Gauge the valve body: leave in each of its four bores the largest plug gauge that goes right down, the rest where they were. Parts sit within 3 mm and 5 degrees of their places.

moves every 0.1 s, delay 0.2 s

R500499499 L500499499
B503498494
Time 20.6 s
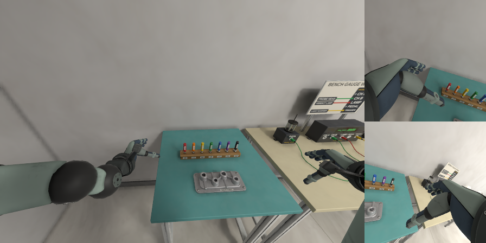C532 R596577308487590541560474576081t513490603i518589604m503590605r489590602e536509250 L470583333564550558565504425080t513510603i518411604m503411605r489410602e406531254

B511492479
R501501500 B519486463
B523482456
L505502504 B520484460
B512491476
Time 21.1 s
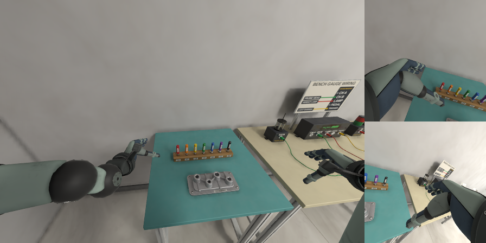C531 R597577309487590541560474576081t513490603i518589604m503590605r489590602e535509251 L470582333564549558566504425080t513510603i518411604m503411605r489410602e405531253

hold
hold
hold
hold
hold
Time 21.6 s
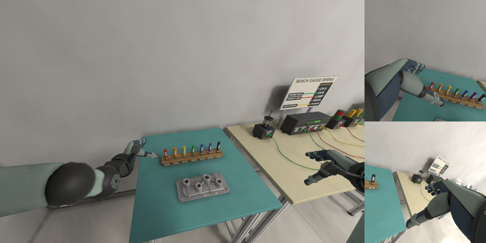C531 R596577308487590542560474576081t513490603i518589604m503590605r489590602e536509251 L470582332564549559566504425080t513510603i518411604m503411605r489410602e406531255

hold
hold
hold
hold
hold
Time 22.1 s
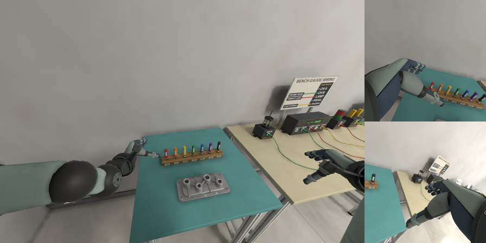C532 R596577308487590541560475576081t513490603i518589604m503590605r489590602e535509249 L470583332564550558566504425080t513510603i518411604m503411605r489410602e405531254

Rm500499500
Ri498500500m500484499r500491501
Ri496500500m500463488r500464495
Ri496500500m501452468r502446473
Ri497500500m502463463r502455456
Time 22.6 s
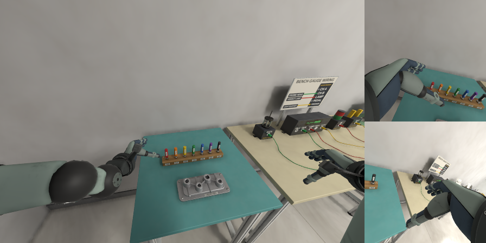C532 R596577308487590541560475576079t513490603i516589604m503573604r489578603e535509250 L470583333564550558566504425080t513510603i518411604m503411605r489410602e406531254

Rm502483472r502479462
Rr501496480
Rm500498494r500499494
Rm500500496r500500495
R500500499
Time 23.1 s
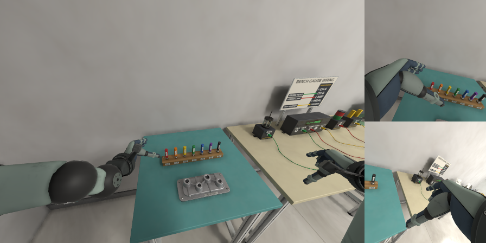C532 R596577308487590541560474576061t513489603i513589604m505536566r492533559e535509250 L470583333564550558565504425080t513510603i518411604m503411605r489410602e406531254

R500502500499499499500
R499506502497497499500
R499511504495495498500e507499505
R498516506493493497500e509499505
R497519508492491496500e511499508
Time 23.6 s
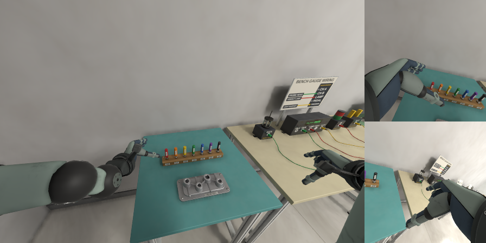C532 R596580309487592536556477579061t513489603i513589604m505537563r491534555e537509251 L470583333564550558565504425080t513510603i518411604m503411605r489410602e406531254

R495523509490489495500e513500510
R492526511489487495500e515500512
R490529513489485495500e517501513
R487531514489482494500e519502515
R484532515490479493500e521503515
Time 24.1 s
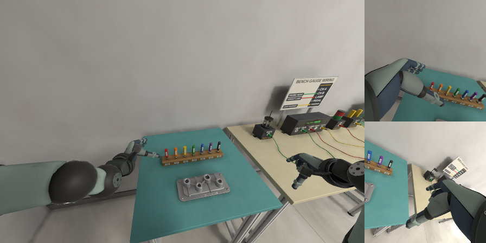C532 R592594314489598516535489593061t513489603i513589604m505537563r491534555e545509257 L470583333564550558565504425080t513510603i518411604m503411605r489410602e406531254

R480533516491477493500e523504516
R476533518492475494500e524506516
R471531519493474494500e525507517
R467528520495472494500e525508516
R463525521498472494500e526510516
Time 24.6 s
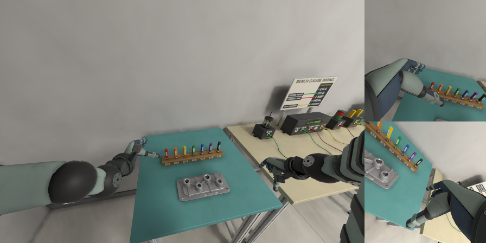C532 R581612323499600497492503600061t513489603i513589604m505537563r491534555e557511265 L470583333564550558565504425080t513510603i518411604m503411605r489410602e405531254

R459521522501472495500e526512515
R456515523504472496500e526513515
R454509523506472497500e526514515
R453504521507474497500e525515514
R455501519507476497500e523517514
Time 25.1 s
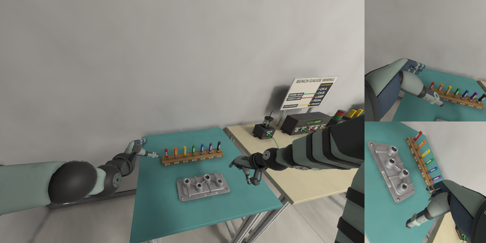C532 R559622336509600502443504582061t513489603i513589604m505537563r491534555e571517273 L470583332564550558566504425080t513510603i518411604m503411605r489410602e406531254

R458499516506479497500e520518515
R461497513505482498500e518519515
R465496510505484498500e517520515
R470496508504486497500e515520515
R476494507503488497500e513520514
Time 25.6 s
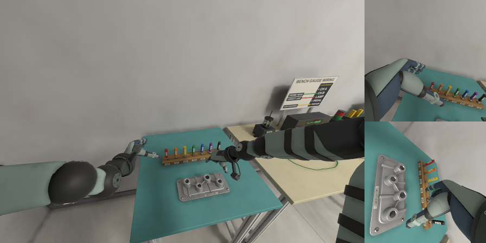C532 R537622345511598517416500555061t513489603i513589604m505537563r491534555e582527280 L470583332564550558566504425080t513510603i518411604m503411605r489410602e406531254

R480492506502490498500e512520512
R484491505501492499500e511519511
R487489504502494500500e510517509
R491489504502495500500e509516507
R494488503501495499500e508515506
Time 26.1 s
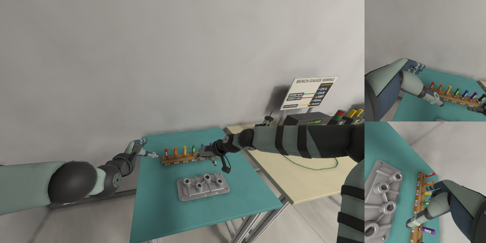C532 R527617349511597523408501539061t513489603i513589604m505537563r491534555e589536285 L470583332564550558566504425080t513510603i518411604m503411605r489410602e406531254

R497488503501496500500e507513505
R499489503e507511504
R500491502501499500500e505509503
R500493501501499500500e503507503
R500494500501499500500e503506502
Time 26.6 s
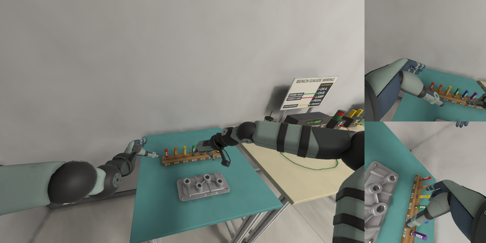C532 R526612351509596525406500534061t513489603i513589604m505537563r491534555e593543287 L470583332564550558565504425080t513510603i518411604m503411605r489410602e406531254

R500495500e501504502
hold
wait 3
R500499498
hold
R500499498
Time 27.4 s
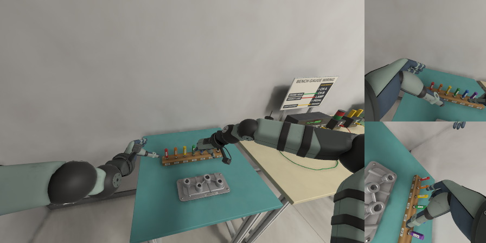C532 R526610352509596526406500533061t513489603i513589604m505537563r491534555e594544287 L470583332564550558565504425080t513510603i518411604m503411605r489410602e406531254

hold
hold
R492502510t500501500i500499500
R484505522501499500500t500504501i500496501
R478508531502499499500t500508501i500493501
R476509536503500499500t500510501i500491501
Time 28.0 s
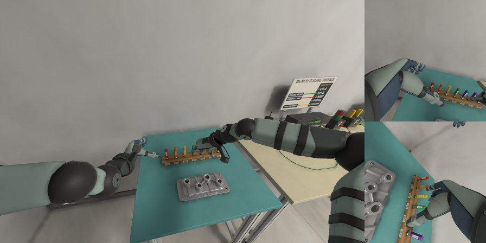C532 R522611357509596526406500533059t513491604i513587604m505537563r491534555e590544291 L470583332564550558566504425080t513510603i518411604m503411605r489410602e405531254

R474509538t500511500i500489500
R474509539503500499500t500511500i500489500
R474509538503500499500t500511500i500489500
R476509536503500500500t500512500i500489500
R482513527503500500500t500502500i500498500
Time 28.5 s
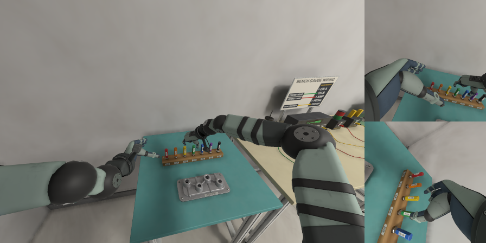C532 R509617377511595530405501533035t513506604i513571605m505537563r491534555e569549303 L470583332564550558566504425080t513510603i518411604m503411605r489410602e406531253

R488518518t500511499i500489499m500500498r500500499
R495519508502500500500t500498500i500499500m500500499r500500501
R500516501t500502500i500496500r500500501
R501511498t500502500m500500501r500500501
R501506498t501516497i501485497m500500499r500500499
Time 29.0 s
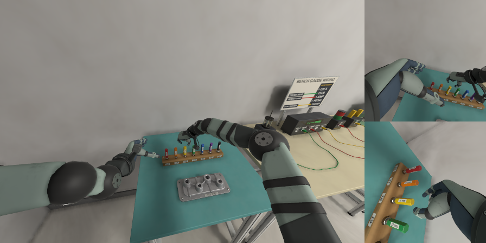C532 R504626386511594533405500533024t513513604i513563605m505537562r491534556e559557308 L470583332564550558566504425080t513510603i518411604m503411605r489410602e406531253

Rt500501500i499500500m500500501r500500499
R500500499t499500500i499500500
Rt499495501i499507501m500500501
hold
hold
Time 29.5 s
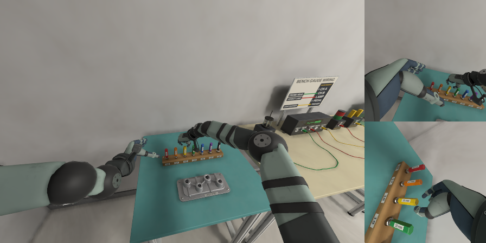C532 R504628386511594533405500533018t513518604i513560605m505537563r491534555e559558308 L470583332564550558565504425080t513510603i518411604m503411605r489410602e406531253

hold
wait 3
R501510499t500503500i500498500
R501520499t500505500i500496500
R501518499
R500509499t500504500i500496500
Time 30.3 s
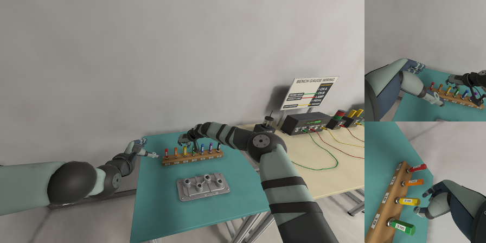C532 R504632386511594533405500533016t513520604i513560605m505537562r491534555e559561309 L470583332564550558565504425080t513510603i518411604m503411605r489410602e406531254

Rt500503500i500496500
Rt500503500
Rt500503500i500496500
Rt500503500i500496500
Rt500504500
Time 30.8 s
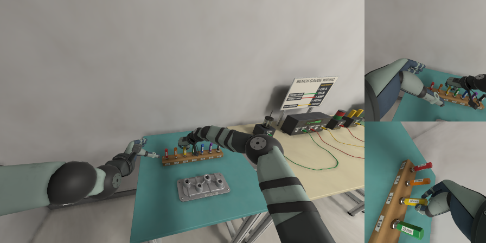C532 R504634386511594533405500533009t513525604i513555605m505537562r491534555e559562309 L470583332564550558565504425080t513510603i518411604m503411605r489410602e406531253

Ri501496500
R500498498i500497499
R501492498t501508497i502491497m500500498r500500499e500501501
R501483499t501515495i502486495m500500497r500500497
R501472499t502516494i503485495
R501465497t501516494m500500497
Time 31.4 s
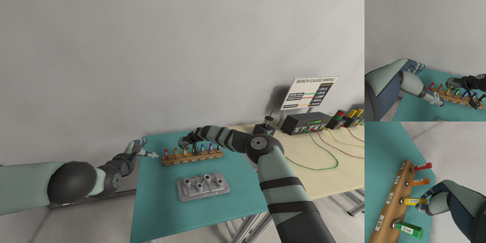C532 R504633386511594533405500533005t513527604i513552605m505537562r491534555e560561309 L470583332564550558565504425080t513510603i518411604m503411605r489410602e406531253

R509463489i502485494m500500497r500500498
R519466479r500500498
R530479469500501500500t502515495m500500497r500500498
R536493462e546489481
R539500459m500500498r500501498
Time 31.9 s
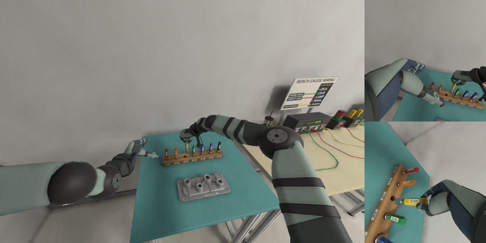C532 R509616381511594534405499533004t512528604i513551605m505537557r491534551e571548302 L470583332564550558565504424080t513510603i518411604m503411605r489410602e406531253

R539500459m500500498
R538499460
R538499460m500500498r500501498
R537500459
R536500461e539515468
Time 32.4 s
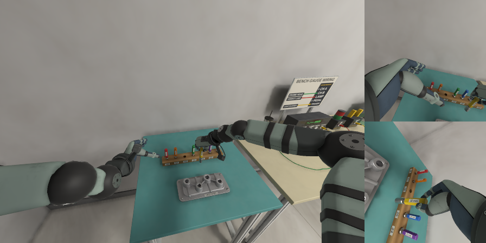C532 R530615360511594534406499533004t513528604i513551605m506537554r491535549e596547287 L470583332564550558565504424080t513510603i518411604m503411605r489410602e405531253

R531500467
R526501472
R517504480
R510507486
R505507493
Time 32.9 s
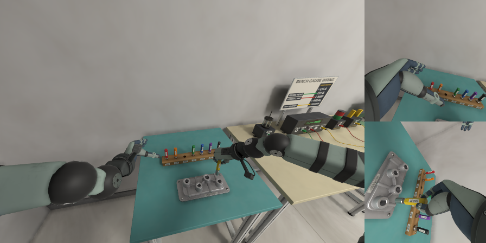C532 R546616342511593534406499533004t513528604i513551605m506537553r491535547e613556272 L470583332564550558565504424080t513510603i518411604m503411605r489410602e405531254

R502506497
R500505499
R499503499
R499501499
R499500499
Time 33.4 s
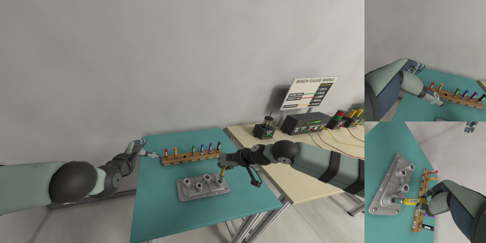C532 R549620340511594533406500533004t513528604i513551605m506537553r491535547e615559271 L470583332564550558566504425080t513510603i518411604m503411605r489410602e405531254

hold
hold
hold
R499499498
R499501499
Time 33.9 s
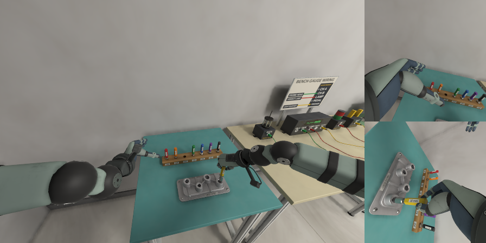C532 R549621340511594533406500533004t513528604i513551605m506537553r491535547e615559271 L470583332564550558565504425080t513510603i518411604m503411605r489410602e405531254

R498505500
R497507501
R498506500
R499504499
R500504498
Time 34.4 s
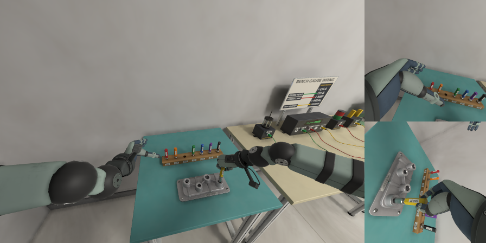C532 R548623341511594533406500533004t513528604i513551605m506537553r491535547e614559272 L470583332564550558565504425080t513510603i518411604m503411605r489410602e405531254

R500504498
R500504499
R499503499
hold
hold
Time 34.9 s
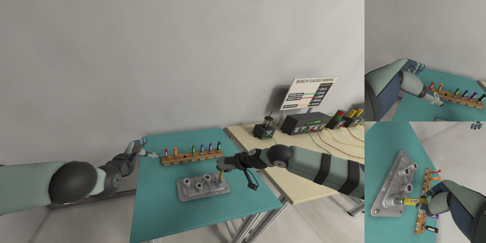C532 R548626341511594533406500533004t513528604i513551605m506537553r491535547e614560273 L470583332564550558565504425080t513510603i518411604m503411605r489410602e405531254

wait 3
R499499499
hold
hold
R499504498
R499508498
R500509498501500501500
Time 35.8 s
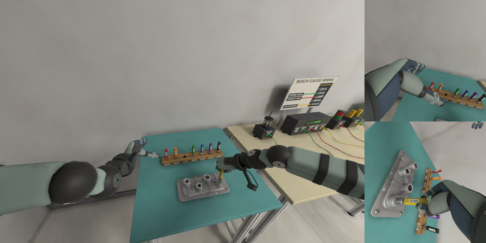C532 R548626341511594533406500533004t513528604i513551605m506537553r491535547e614560273 L470583332564550558565504425080t513510603i518411604m503411605r489410602e405531254

R500507498
R500505498
R499503499
hold
hold
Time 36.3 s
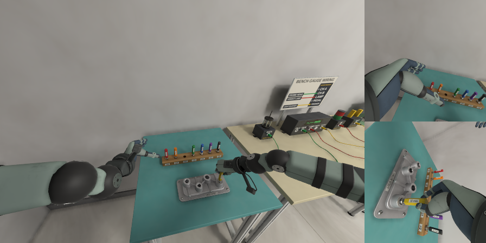C532 R548631340510593534406498533004t513528604i513551605m506537553r491535547e615562273 L470583332564550558565504425080t513510603i518411604m503411605r489410602e405531254

hold
Rt502512496i502489496m500501500r500501500
R499499498t501504499i501496499m500501500r500501500
R499498498t500499500i500501500m500499500r500499500
R500497499m500499500r500499500
R500489499t500499500i500501500
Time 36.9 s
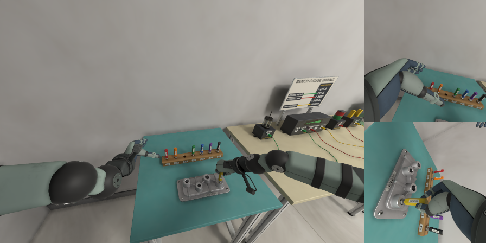C532 R548631340511593534406499533006t513526604i513552605m506538553r491536547e615562273 L470583332564550558565504425080t513510603i518411604m503411605r489410602e405531254

R499480500
R499473506t500497500i500503500
R499472516t500492500i500507500m500500503r500499502
R498481531m500500505r500499504
R497493545i500505500m500499506r500499505
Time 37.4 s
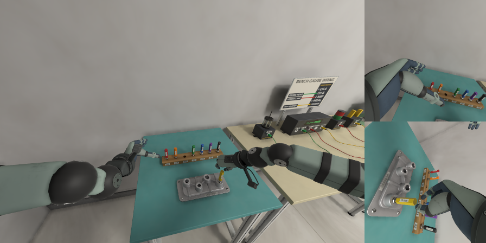C532 R548621344510593534406498533011t513523604i513556605m506537554r491535547e613557274 L470583332564550558565504425080t513510603i518411604m503411605r489410602e405531254

R497499551500500499500m500500505r500499505e470491534
R497499552m500500504r500500505
R498499552m500501503
R498498551
R498498550
